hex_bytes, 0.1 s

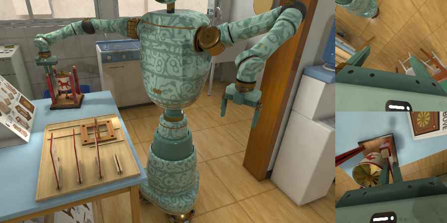R -732 509 1374, 0 100 0, -98 0 -17, 12. L 267 427 731, -1 100 0, 77 1 -63, 110. Base. Camera 717, 1 48 88, 100 -2 0

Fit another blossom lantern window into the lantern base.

801802796800800800E4B800800800800800800000800800800
